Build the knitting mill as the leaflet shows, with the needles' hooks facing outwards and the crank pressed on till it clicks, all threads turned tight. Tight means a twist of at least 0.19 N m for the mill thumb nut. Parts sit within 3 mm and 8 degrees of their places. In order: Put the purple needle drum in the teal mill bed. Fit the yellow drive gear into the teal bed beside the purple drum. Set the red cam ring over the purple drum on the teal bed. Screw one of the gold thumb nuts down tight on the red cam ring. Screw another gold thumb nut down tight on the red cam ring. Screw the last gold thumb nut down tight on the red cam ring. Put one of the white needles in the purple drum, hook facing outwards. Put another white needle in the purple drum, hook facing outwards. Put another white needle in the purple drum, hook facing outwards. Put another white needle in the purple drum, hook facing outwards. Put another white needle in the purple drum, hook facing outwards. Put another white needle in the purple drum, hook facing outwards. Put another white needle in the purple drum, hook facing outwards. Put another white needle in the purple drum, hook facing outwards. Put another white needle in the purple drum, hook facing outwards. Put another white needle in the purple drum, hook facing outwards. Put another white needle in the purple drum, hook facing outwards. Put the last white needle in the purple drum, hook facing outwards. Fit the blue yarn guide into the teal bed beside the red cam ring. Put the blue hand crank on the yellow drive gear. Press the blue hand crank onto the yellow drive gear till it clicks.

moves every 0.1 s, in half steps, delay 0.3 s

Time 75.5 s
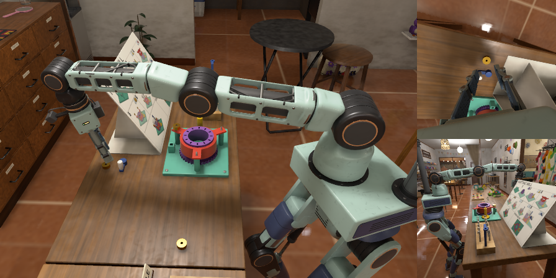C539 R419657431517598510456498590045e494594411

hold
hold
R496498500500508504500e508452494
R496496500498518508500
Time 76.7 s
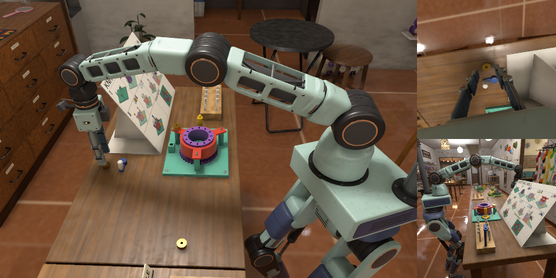C539 R417660432502600501494499600045e499572411

hold
hold
hold
R500512498500500500495
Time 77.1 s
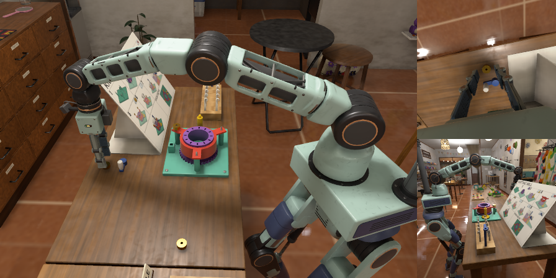C539 R417663431500600500496500600045e499572411

R500524498
R500532498
R500528500
R500518500
hold
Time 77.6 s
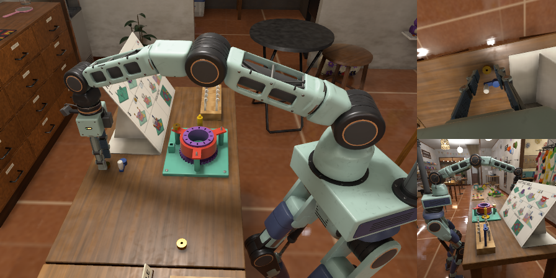C539 R417665431500600500496500600040e499573411

hold
R500498500500500500460
hold
R500500500
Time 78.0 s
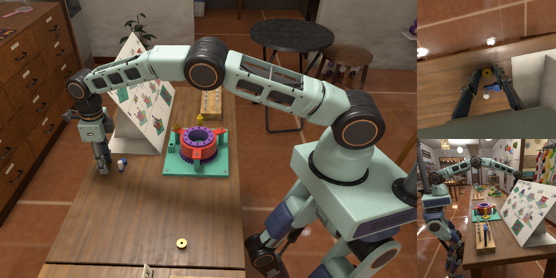C539 R417669431500600500496500600040e498575411

hold
hold
hold
hold
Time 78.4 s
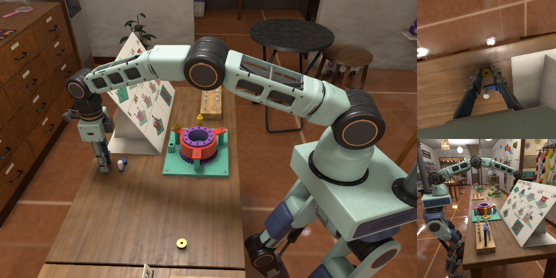C539 R417669431500600500496500600025e498575411

hold
R500486500
R504472500500496500500
R514454499500484500500
R528448496500472500500
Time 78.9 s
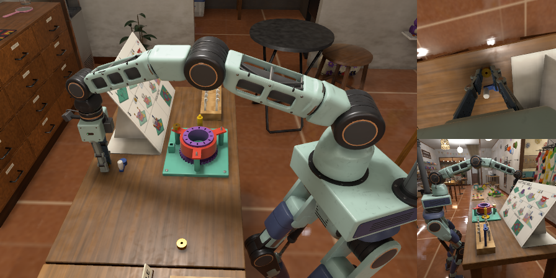C539 R417669431500600500496500600024e498575411

R540454498500458500500
R550470497500446500500
R562476496500432500500
R576474495500420500500
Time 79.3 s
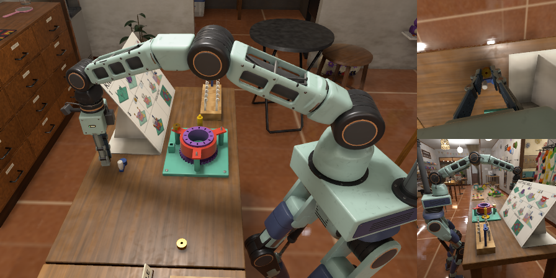C539 R420661431500600500484500599024e501566411

R590470493500406498500
R600466492500394498500
R602466492500390498500
R604466492500386498500
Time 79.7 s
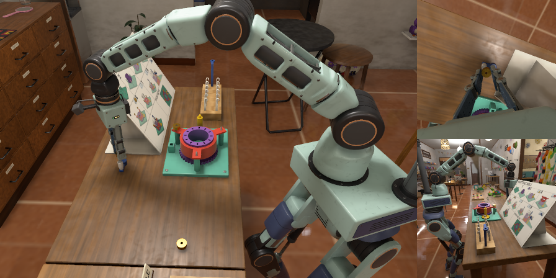C539 R433655430499600500440500580024e511549412

R606466490500386498500
R604466490498388498500
R602468492498390498500
R596470494500396500500
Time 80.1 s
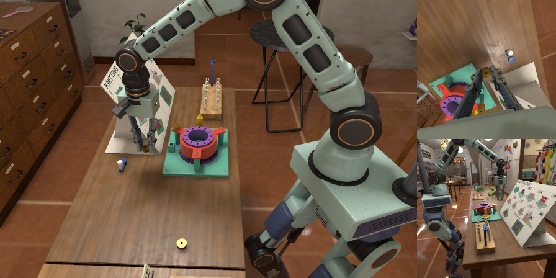C539 R455648428499600500400499510024e529532416

R584474493500408500500
R568482494500426498500
R552506495500442496500
R540528496498456498500
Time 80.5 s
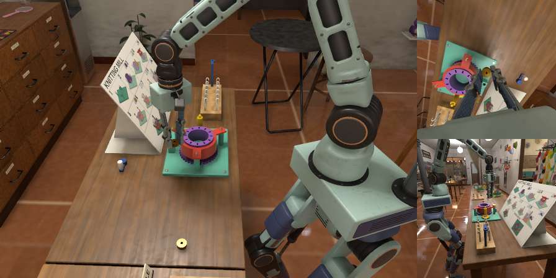C539 R477641427499600500425499434024e549521416

R522536499498474500500
R508532500500490500500
R502518500
R500506500500500500500
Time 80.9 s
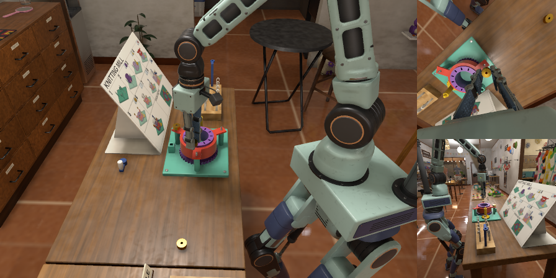C539 R489642426500600499462499407024e557518415

hold
hold
hold
hold
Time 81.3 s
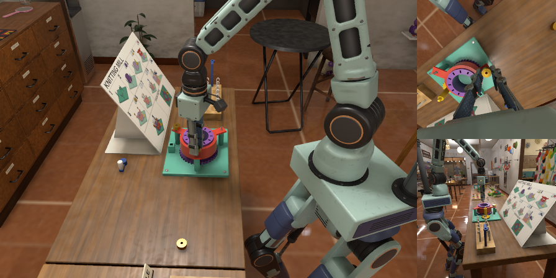C539 R490646426500600499467499406024e555518416

R500502504
R500506506
R500510504
R500512500
hold
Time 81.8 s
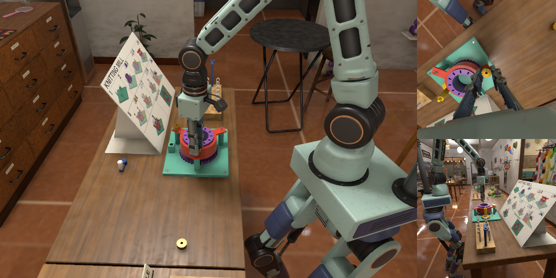C539 R490646426500600499467499406024e555519416

hold
R500500500
hold
hold
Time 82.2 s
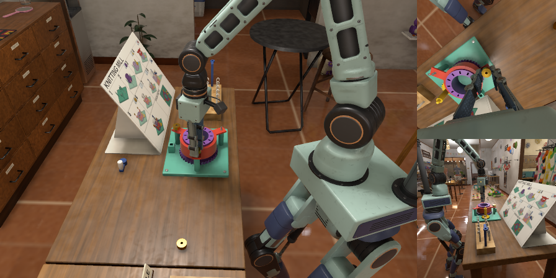C539 R490648426500600499467499406024e554519417

R500506500
R500510500500502500500
R500508500500516500500
R500500500500534500500
R500500502500558500500
R500500502500576498500
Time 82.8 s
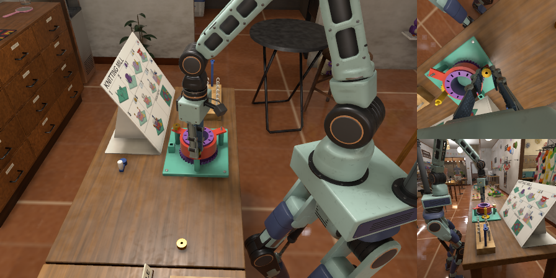C539 R490650426500600499465499406024e553520418

R500500502500594498500
R500500502500604498500
R500500502500610498500
R500500502500612496500
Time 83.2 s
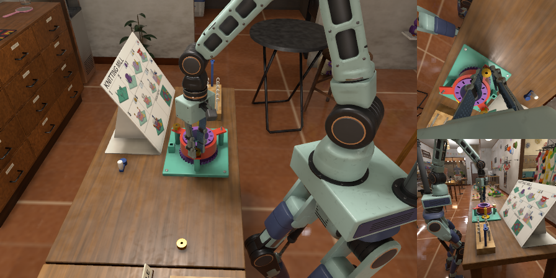C539 R490650426500600499426499433024e552519416

R500500502500612496500
R500500502502610496500
R500500502502610498500
R500500502500612498500
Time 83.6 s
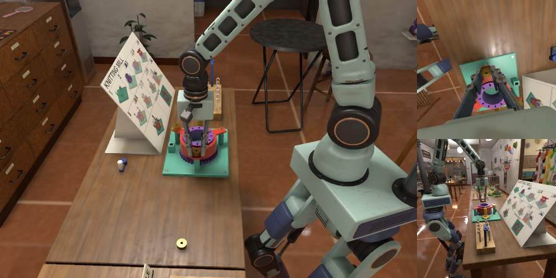C539 R490650426500600498400500509024e552519412

R498500502500612498500
R498500502500610498500
R498500502500612498500
R498500504500610498500
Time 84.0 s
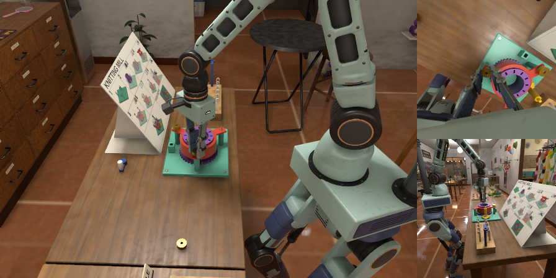C539 R490650426500600499439501579023e550519409

R498500504500612498500
R498500504500612500500
R498500504500612500500
R498500504502612498500
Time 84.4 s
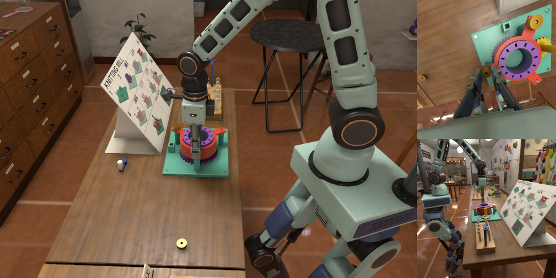C539 R490650426501600499517501598023e549519405

R498500504502610498500
R498500504502612498500
R498498504502610500500
R500498504502610500500
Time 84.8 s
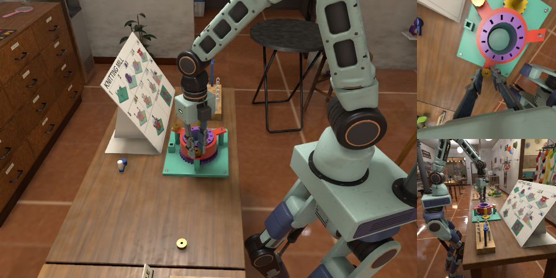C539 R490650426500600498585500553023e548520402

R500498506500612498500
R498498506500612498500
R500498506502602498500
R500498506502588498500
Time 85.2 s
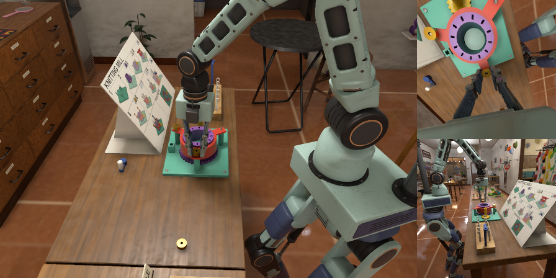C539 R490650426500600498597500474023e546520398

R500498506502566500500
R500498506502548500500
R500498506502526500500
hold
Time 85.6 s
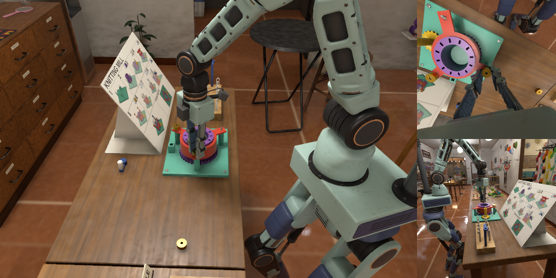C539 R490650426500600498557498418023e545521393

hold
R500498506500482500510
R500498506500462500508
R500498502500438500500
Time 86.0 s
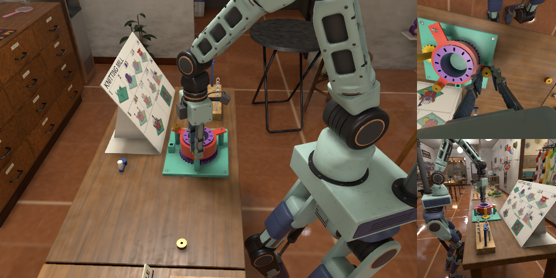C539 R490650426500600499542499409023e544521392

R500500498502418500500
R500500498500402500500
R500500500500392500500
R500500500500386502500
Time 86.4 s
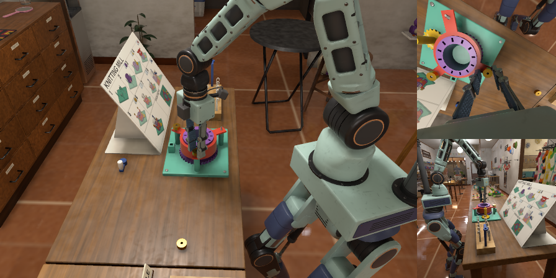C539 R490650426500600499570499429031e545521394

R500500500500384502500
R502500500500386500500
R500500500500386500500
R500500498498384500500
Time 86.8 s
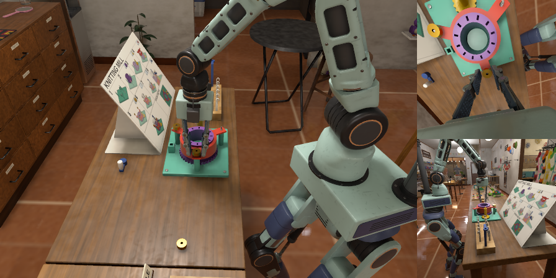C539 R490650426500600499600500502031e546520398

R500500500498386500500
R500498500500384502500
R500498500500382502500
R500500498500382502500
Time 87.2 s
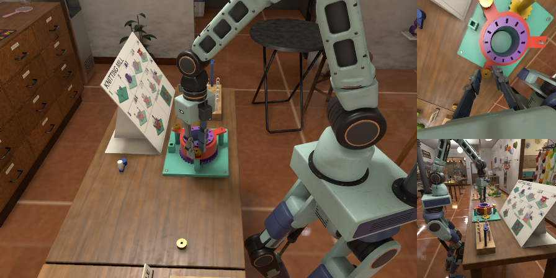C539 R490650426501600499564501577031e548519402

R500502500500386500500
R500500500500386500500
R500498500498386502500
R500500500498386502500
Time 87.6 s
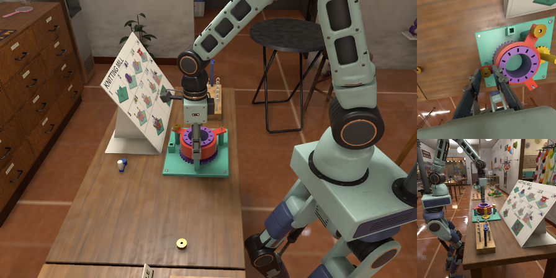C539 R490650426500600499483501598031e549519406

R500500500500384502500
R500500500500384502500
R500500500500386502500
R500500500500384502500
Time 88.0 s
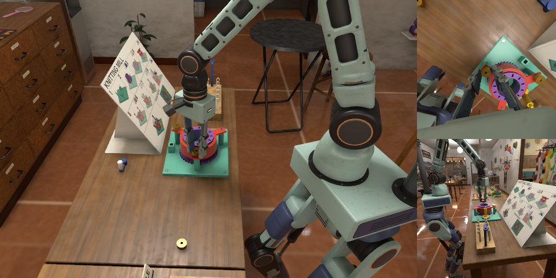C539 R490650426500600499414501551031e550519409

R500500498500388502500
R502500498500398502500
R502500500500408502500
R500498500500430500500
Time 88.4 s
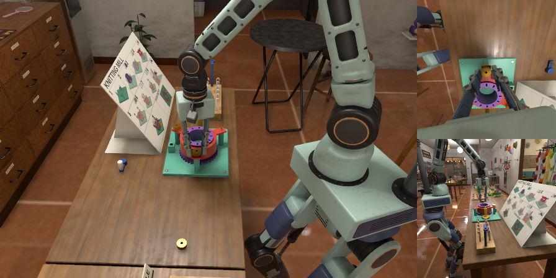C539 R490650426500600499405500469031e551519413

R500500500500454500468
R500500500500492500500
R500500500500528500500
R500500502500558500500
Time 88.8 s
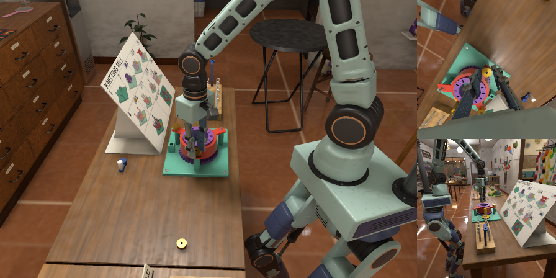C539 R490649426500600499440500420031e552519415

R500500502500582498500
R500500502500598498500
R500500500500610498500
R500500500502614498500
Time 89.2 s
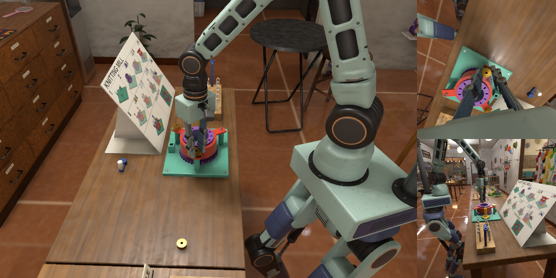C539 R490650426500600499421499438025e552519415

R500500500500614498500
R500500502500614496500
R500500502500616496500
R500500502500614496500
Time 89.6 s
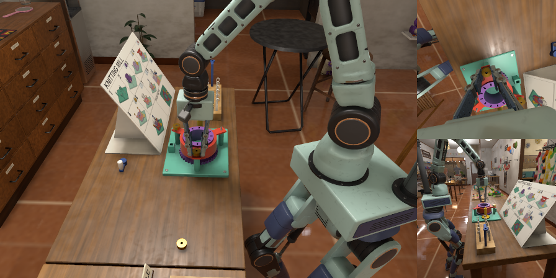C539 R490650426499600499401500515024e552519411

R500500502500614498500
R500500502500614498500
R498500502498616498500
R498500502498618498500
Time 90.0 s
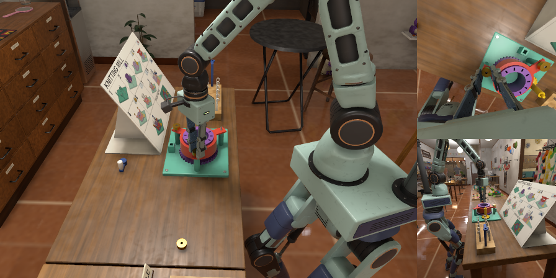C539 R490650426500600499447501585024e550519408

R498500502500616498500
R500500502500616498500
R500500502500614498500
R500500502500614498500
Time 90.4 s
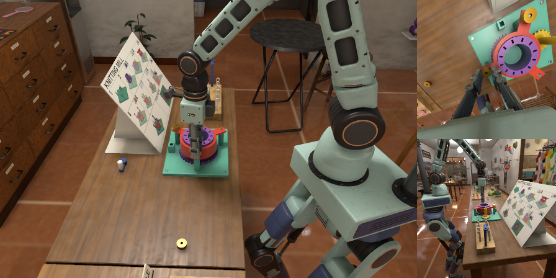C539 R490650426500600499530501595024e549519404

R500500502500614498500
R500498502502616498500
R500498502502616498500
R500498504502616498500
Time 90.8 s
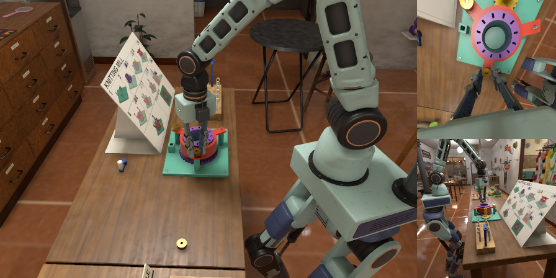C539 R490650426500600498592501540024e548519401

R500498504500614498500
R500498504500604498500
R500498502500590498500
R500498502500570498500
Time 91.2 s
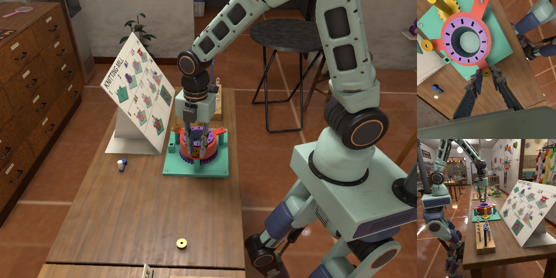C539 R490650426500600499590500456024e546520396

R500498504500548498500
R500498504500524498500
hold
hold
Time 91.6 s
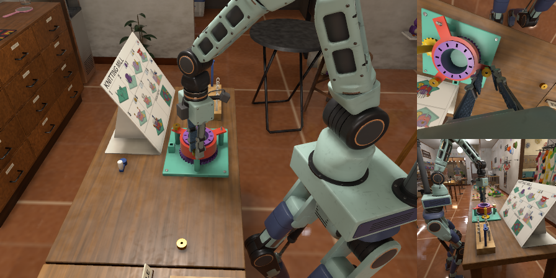C539 R490650426499600499549499413024e545521392

R500498502500484500510
R500498502500464500507
R500498502500438500500
R500502500500418500500
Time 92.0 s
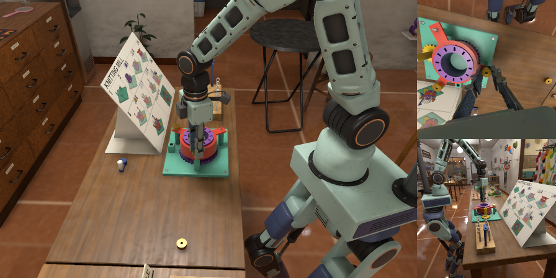C539 R490650426500600499544499410024e545521391

R500502500500402500500
R500500500500390500500
R500500500500386500500
R500500500500386500500
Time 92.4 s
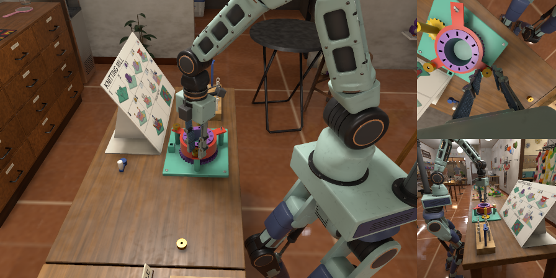C539 R490650426500600499582499442032e546520394

R500500500500384502500
R500500500498386502500
R502500500500384500500
R500500500500384500500
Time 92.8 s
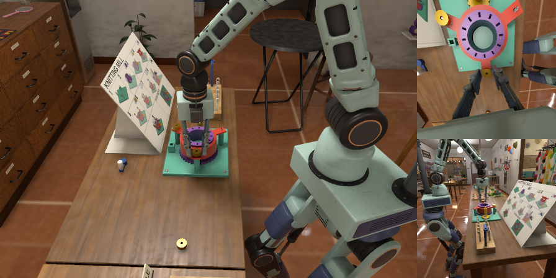C539 R490650426500600499597500523032e547520399

R500500498500384502500
R500500500500384502500
R500500500500384500500
R500500500500384500500
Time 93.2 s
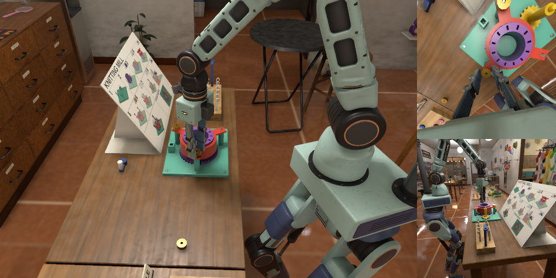C539 R490650426500600499546501589032e548519403

R500500500498384502500
R500500500498386502500
R500500500500386502500
R500500500500386502500
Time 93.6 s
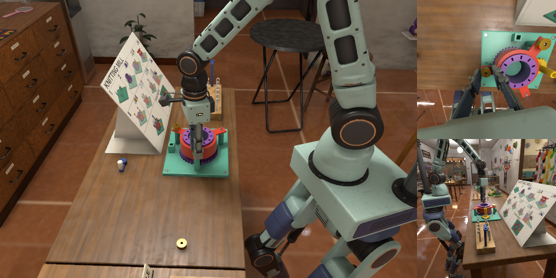C539 R490650426500600499462501592032e549519406

R500500500500384502500
R500500500500386502500
R500500500500386502500
R500500500500386502500
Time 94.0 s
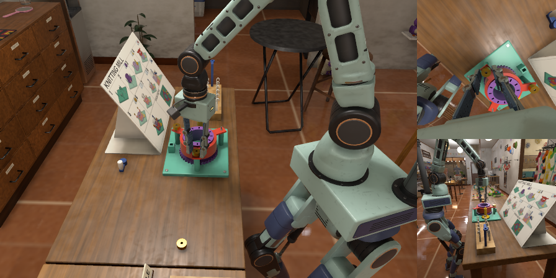C539 R490650426500600499405500531032e551519410

R500500500500396502500
R500500500500408502500
R500500500500430500500
R500500500500456500468
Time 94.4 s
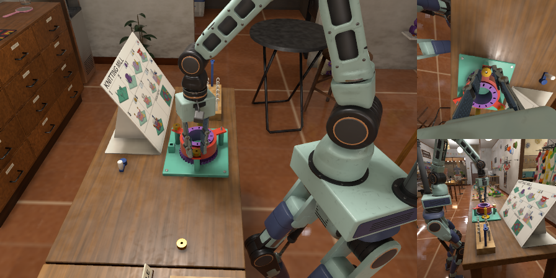C539 R490650426500600499413499450032e552519413

R500500500500492500500
R502500500500528500500
R500500500500558500500
R500500500500580498500
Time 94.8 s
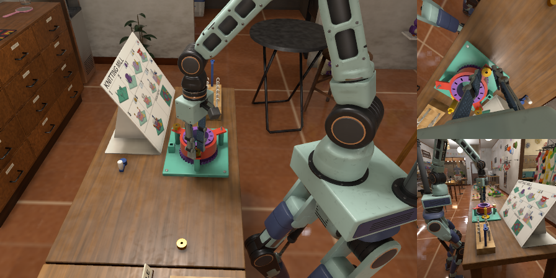C539 R490650426500600499443499418032e552520416

R500500500500598498500
R500500500500608498500
R500500500502614498500
R500500500502616498500
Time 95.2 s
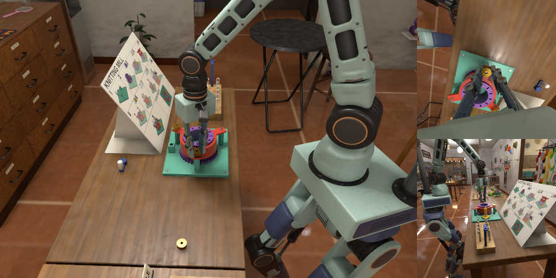C539 R490650426500600499411500454025e552519414

R500500500500614498500
R498500500500616498500
R498500500500616496500
R498500500498614498500
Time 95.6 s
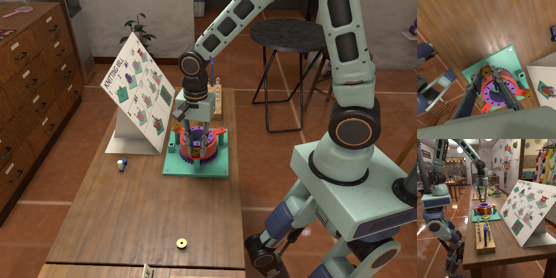C539 R490650426500600499406500535024e551519410

R498500500498614498500
R498500502498616498500
R498500502500616498500
R498500502500618500500
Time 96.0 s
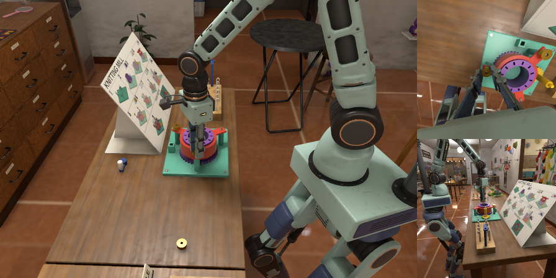C539 R490650426500600499466501594024e550519407

R498500502500616500500
R498500502500616498500
R498500502500616498500
R498500502502616498500
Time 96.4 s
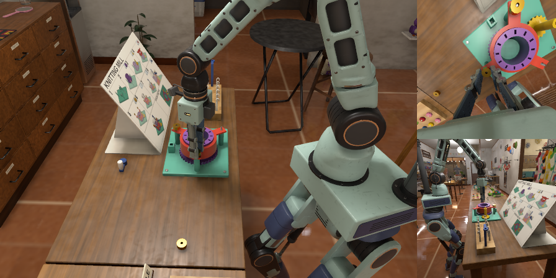C539 R490650426500600499549501587024e548519403

R498500502502616498500
R498500502502616498500
R498500504500616498500
R498500504500616498500e493504484
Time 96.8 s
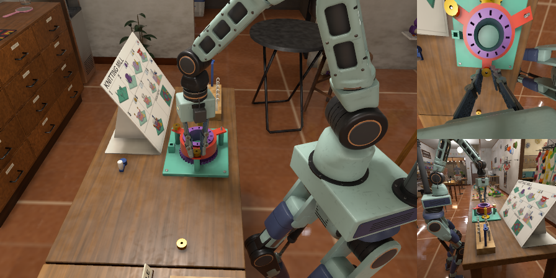C539 R490650426500600498598500520024e547520400

R498500504500604498500
R498500502502590498500
R498500502500570498500
R498500502500548500500
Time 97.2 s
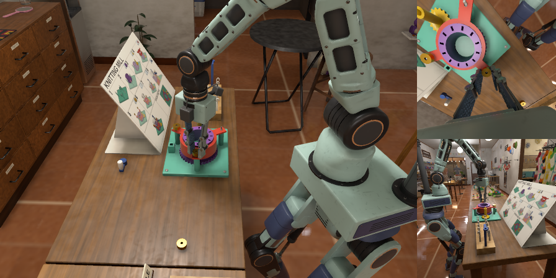C539 R490650426500600498579499439024e546520395

R498500502500526500500
hold
hold
R500500502500482500510
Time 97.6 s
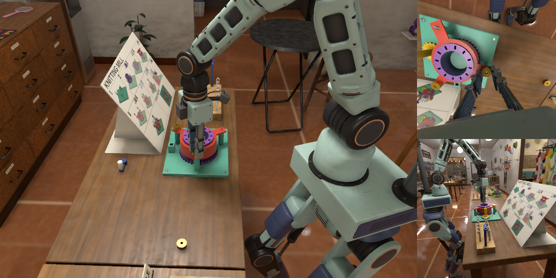C539 R490650426500600499544499410024e545521392

R500500502500462500507
R500500502500438500500
R500500500500418500500
R500500500500402500500
